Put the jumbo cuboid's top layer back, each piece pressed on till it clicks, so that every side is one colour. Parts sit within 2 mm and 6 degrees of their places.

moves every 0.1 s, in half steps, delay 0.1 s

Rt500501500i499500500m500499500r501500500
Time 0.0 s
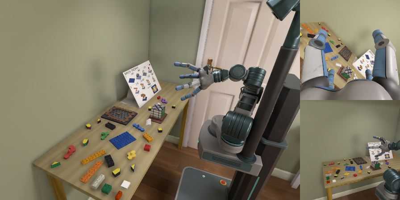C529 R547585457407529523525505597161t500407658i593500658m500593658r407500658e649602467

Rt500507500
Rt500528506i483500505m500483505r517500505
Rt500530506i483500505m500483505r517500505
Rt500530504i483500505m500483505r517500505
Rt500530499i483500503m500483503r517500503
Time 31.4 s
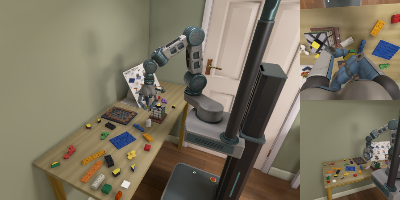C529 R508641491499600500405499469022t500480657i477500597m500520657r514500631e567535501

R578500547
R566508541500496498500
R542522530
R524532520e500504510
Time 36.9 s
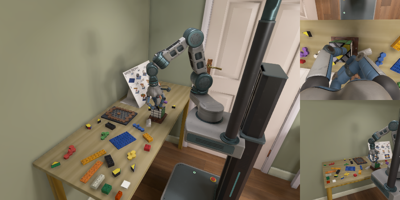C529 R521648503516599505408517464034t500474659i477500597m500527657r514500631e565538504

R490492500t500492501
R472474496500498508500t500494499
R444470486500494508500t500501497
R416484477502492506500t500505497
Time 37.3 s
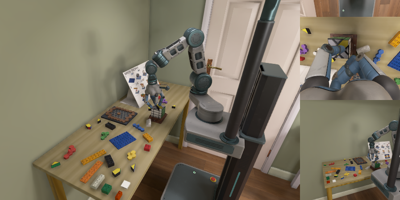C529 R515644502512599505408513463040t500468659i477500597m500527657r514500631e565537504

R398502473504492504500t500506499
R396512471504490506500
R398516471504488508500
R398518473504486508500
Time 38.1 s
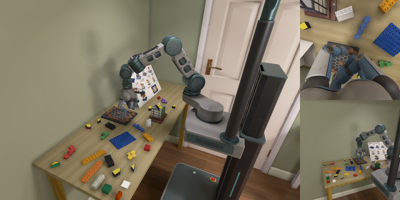C529 R471649491502599511415508448034t500473658i477500597m500527657r514500631e532549492

R398520471504486510500
R398520473504486510500e436550469
R398518473504488510500
R398518473504488510500
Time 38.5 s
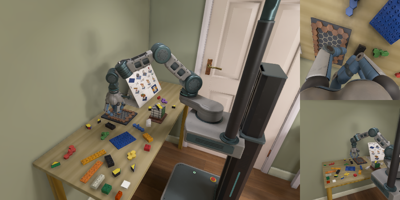C529 R450653485496599514420505440034t500473658i477500597m500527657r514500631e517559485

R396520473504488510500
R400520475504488508500
R408518477502490508500
R418514479502492508500
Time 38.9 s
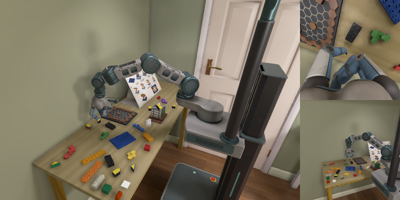C529 R429657479490598515425502434034t500474658i477500597m500527657r514500631e503572477

R430512481
R442510486502496504500
R456508490
R470504494500498504500
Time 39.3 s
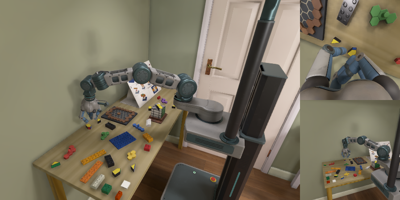C529 R416660476487598515427501432034t500474658i477500597m500527657r514500631e494582470

R480502496
hold
hold
hold
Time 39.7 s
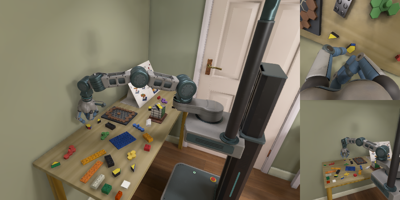C529 R414660475486598515428500431034t500474658i477500597m500527657r514500631e493584469

hold
R500508500
R500518502
R498530504
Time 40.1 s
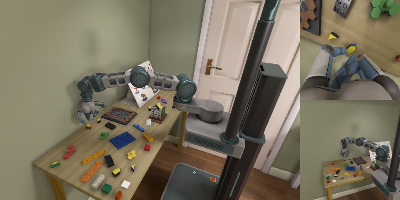C529 R414662475486598515427500431034t500474658i477500597m500527657r514500631e493585469

R498538504
R498538502
R500532502
R498522500
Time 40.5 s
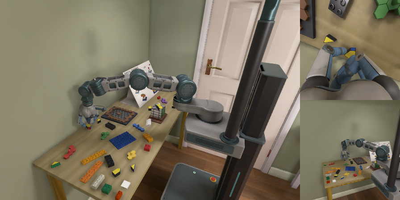C529 R413669476486598515427500431034t500474658i477500597m500527657r514500631e492589469

R500514500
hold
hold
R500500500
hold
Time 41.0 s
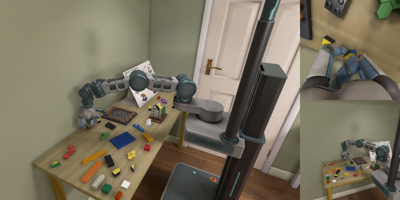C529 R413671476486598515427500431034t500474658i477500597m500527657r514500631e492590469

hold
Rt500506500m500493500
hold
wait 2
Rt500502499
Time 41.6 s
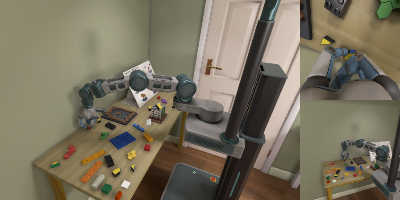C529 R413671476486598515427500431024t500479658i477500597m500521658r514500631e492590469

Rt500503499m500497500
Rt500504498m500496499
Rt500505498
Rm500495498
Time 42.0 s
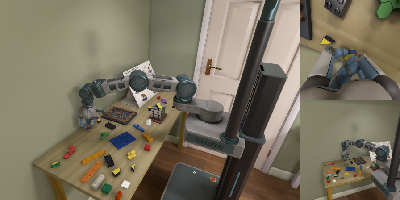C529 R413671476486598515427500431022t500480657i477500597m500521658r514500631e492590469

Rt500504498m500494497
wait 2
R500484500
R502468502
R518450508500512500500e514468510
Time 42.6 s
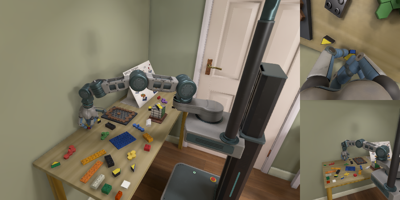C529 R413669476486598515428500431021t500480657i477500597m500521658r514500631e492588469

R538444516500526500500e526450518
R560446525500544500500
R576458531500558500500
R580470533500566498500
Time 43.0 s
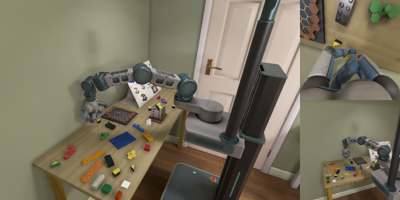C529 R423658480489598518413499450021t500480657i477500597m500521658r514500631e500576474

R580478535500570498500
R576482531500574498500
R574484531500576498500e534478526
R572486531500576498500e530484528
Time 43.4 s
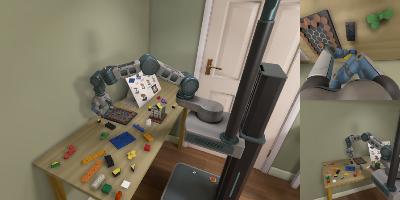C529 R439653487499598521400499499021t500480657i477500597m500521658r514500631e508568480

R570488533500576498500e532484532
R568488531498576500500e536486540
R566486531498576500500
R566486531500576498500
